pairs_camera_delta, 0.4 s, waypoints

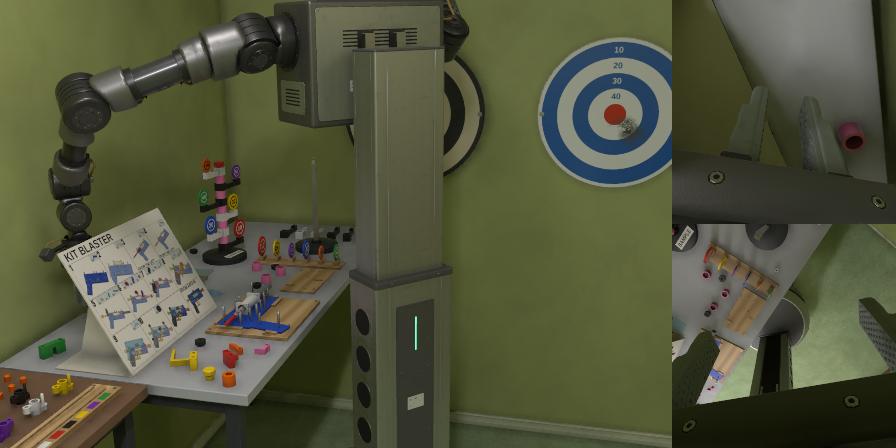R -17 -538 2363, 3 97 25, 87 -15 47, 110. L -604 179 1849, 3 97 25, -67 -17 72, 25. Base. Camera 716, -3 -97 -25

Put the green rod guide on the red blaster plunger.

R: position x=+0 y=+0 z=+0 | L: position x=-30 y=+37 z=-89 rotation rx=-0.4 ry=-10.5 rz=-2.7 | base forward=+0 left=+0 turn_left=+0.0
